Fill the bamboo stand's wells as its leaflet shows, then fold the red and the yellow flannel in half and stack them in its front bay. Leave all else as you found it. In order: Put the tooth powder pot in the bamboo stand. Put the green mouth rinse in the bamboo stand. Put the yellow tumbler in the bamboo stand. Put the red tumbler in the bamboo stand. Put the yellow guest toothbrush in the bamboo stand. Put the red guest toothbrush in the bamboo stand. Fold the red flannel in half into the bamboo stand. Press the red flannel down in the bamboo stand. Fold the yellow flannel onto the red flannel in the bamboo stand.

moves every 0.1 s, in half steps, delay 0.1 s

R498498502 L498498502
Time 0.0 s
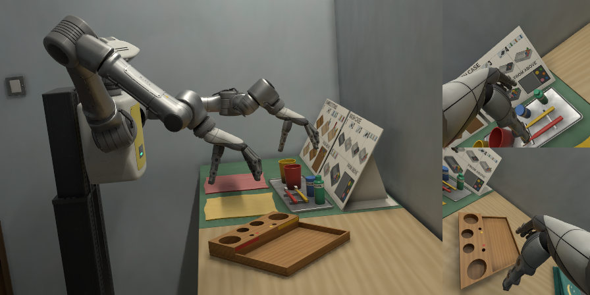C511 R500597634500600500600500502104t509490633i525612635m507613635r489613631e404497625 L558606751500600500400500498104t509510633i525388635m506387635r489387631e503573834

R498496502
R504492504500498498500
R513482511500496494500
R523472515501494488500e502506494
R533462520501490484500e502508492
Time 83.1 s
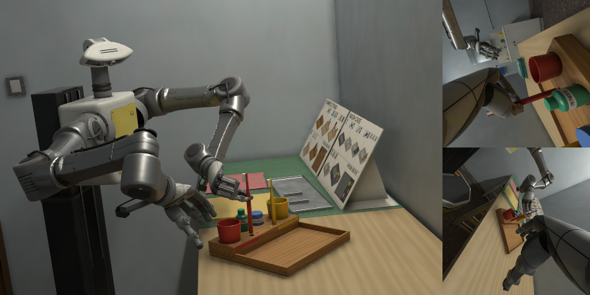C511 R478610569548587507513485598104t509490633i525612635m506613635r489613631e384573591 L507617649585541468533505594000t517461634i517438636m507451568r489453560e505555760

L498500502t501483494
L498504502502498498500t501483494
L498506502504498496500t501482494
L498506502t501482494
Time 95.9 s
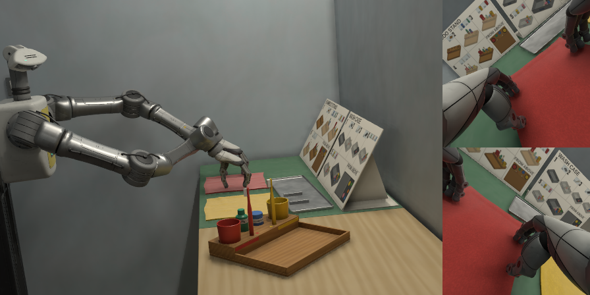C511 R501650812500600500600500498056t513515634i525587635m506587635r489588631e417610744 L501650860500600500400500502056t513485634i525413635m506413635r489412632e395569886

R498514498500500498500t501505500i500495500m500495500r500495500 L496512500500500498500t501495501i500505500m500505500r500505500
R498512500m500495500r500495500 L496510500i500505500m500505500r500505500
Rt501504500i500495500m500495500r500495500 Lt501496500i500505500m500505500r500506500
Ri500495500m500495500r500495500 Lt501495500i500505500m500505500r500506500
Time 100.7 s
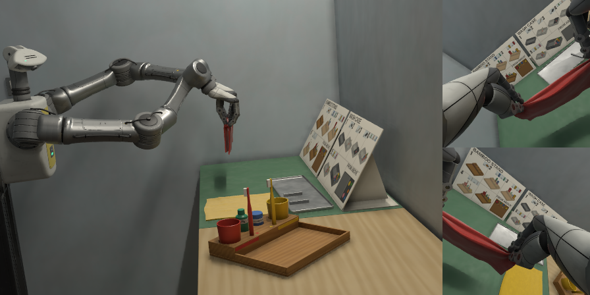C511 R501589812501600500600499498000t516537634i526550634m508552636r489551632e428578747 L501589861502600500400502502000t517461635i524447635m504447636r489449632e389534889

R498488498t504532486 L498488498t504465484
Rt504532486 Lt504465484
Rt504532486 Lt504465484
Rt504532486 Lt504465484
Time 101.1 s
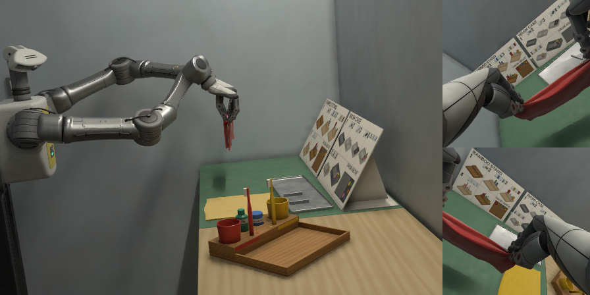C511 R501585812501600500600499498000t516537634i526550634m508552636r489551632e428575748 L501585861501600500400501502000t517461635i524447635m504447636r489449632e389532888

Rt504532486 Lt504465484
Rt504532486 Lt504465484
Rt504532486 Lt504465484
Rt504532486 Lt504465484
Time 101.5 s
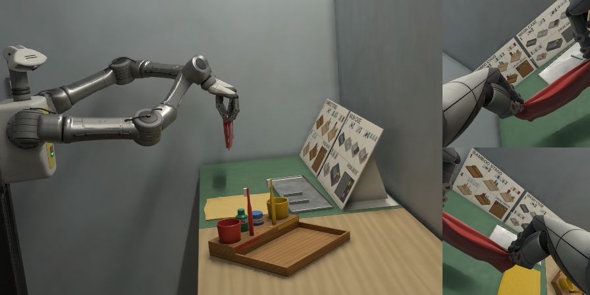C511 R501585812501600500600499498000t516537634i526550634m508552636r489551632e428575748 L501585860501600500400501502000t517461635i524447635m504447636r489449632e389532889

Rt504532486 Lt504465484
Rt504532486 Lt504465484
Rt504532486 Lt504465484
Rt504532486 Lt504465484
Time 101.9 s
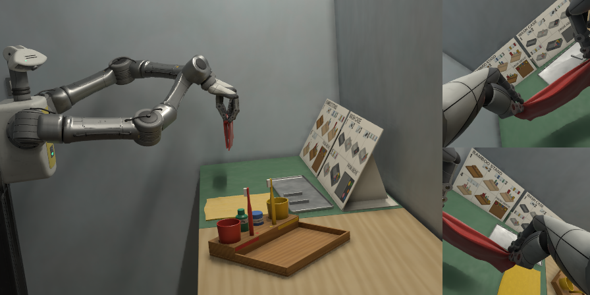C511 R501585812501600500600499498000t516537634i526550634m508552636r489551632e428575748 L501585860501600500400501502000t517461635i524447635m504447636r489449632e389532889

Rt504532486 Lt504465484
Rt504532486 Lt504465484
Rt504532486 Lt504465484
Rt504532486 Lt504465484
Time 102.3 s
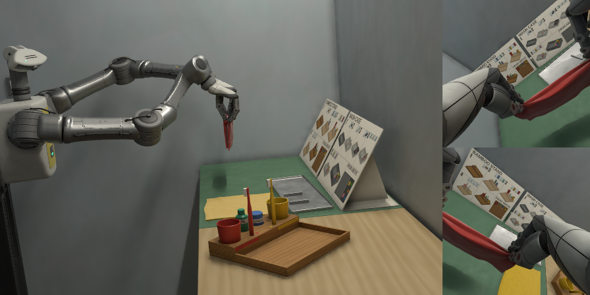C511 R501585812501600500600499498000t516537634i526550634m508552636r489551632e428575748 L501585860501600500400501502000t517461635i524447635m504447636r489449632e389532889

Rt504532486 Lt504465484
Rt504532486 Lt504465484
Rt504532486 Lt504465484
Rt504532486 Lt504465484
Rt504532486 Lt504465484
Rt504532486 Lt504465484
Rt504532486 Lt504465484
Rt504532486 Lt504465484
Rt504532486 Lt504465484
Rt504532486 Lt504465484
Rt504532486 Lt504465484
Rt504532486 Lt504465484 B501500499
Rt504532486 Lt504465484 B504499495
Rt504532486 Lt504465484 B508498487
Rt504532486 Lt504465484 B514496478
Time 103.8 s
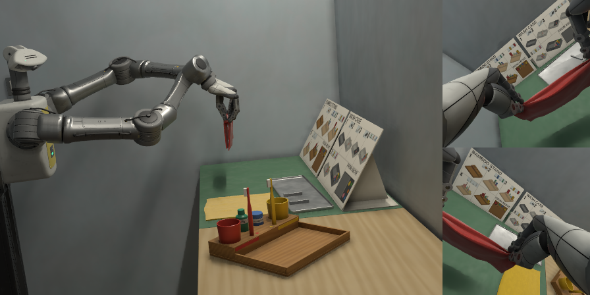C511 R501585812501600500600499497000t516537634i526550634m508552636r489551632e428575747 L501585860502600500400502503000t517461635i524447635m504447636r489449632e390532888

Rt504532486 Lt504465484 B520495469
Rt504532486 Lt504465484 B525494462
Rt504532486 Lt504465484 B530492454
Rt504532486 Lt504465484 B535490447
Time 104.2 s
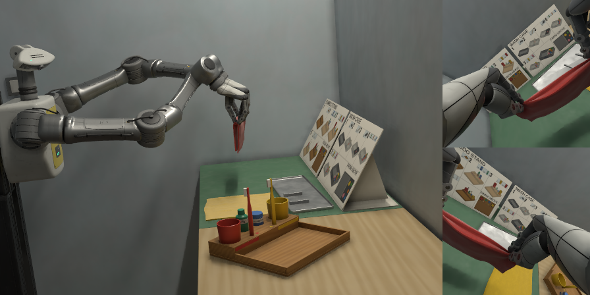C511 R512585793501600500599499489000t516537634i526550634m509552636r489551632e433575736 L516585842501600499401502511000t517461635i524447635m504447636r489449632e407532879

Rt504532486 Lt504465484i496519491 B538489441
Rt504532486 Lt504465484 B542488435
Rt504532486 Lt504466484 B544487432
Rt504532486 Lt504466484 B547486428
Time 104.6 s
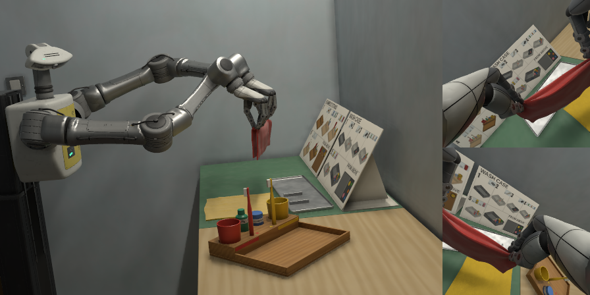C511 R527585756501600500596499472000t516537634i526550634m509553636r489551632e440575713 L540585803501600499404501528000t517460635i524447635m504447636r489449632e439532858

Rt504532486 Lt504466484 B547486426
Rt504532486 Lt504466484 B549486423
Rt504532486 Lt504466485 B549485423
Rt504532486 Lt504466485 B549485424
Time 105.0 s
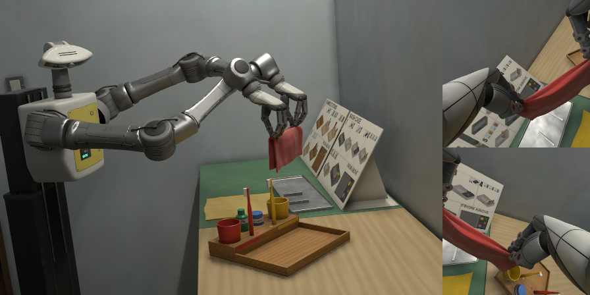C511 R537585712501600500589499455000t516537634i526550634m509553636r489551632e443575681 L558585756501600499411501546000t517460635i524447635m504447636r489449632e473532824

Rt504532486 Lt504466485 B548486427
Rt504532487 Lt504466485 B546487429
Rt504532487 Lt504466485 B543487433
Rt504532487 Lt504466485 B541488436
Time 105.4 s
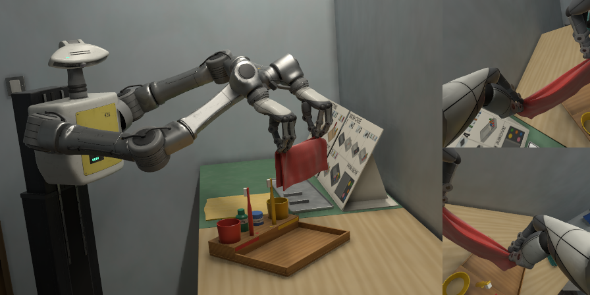C511 R537585652501600500575499434000t516537634i526550634m509553636r489551632e440575650 L568585690501600499425501566000t517460635i524447635m504447636r489449632e500532784

Rt504532486 Lt504467484 B537489442
Rt504532486 Lt504467484 B533491448
Rt504532486 Lt504467484 B529492455
Rt504532486 Lt504467484 B525494463
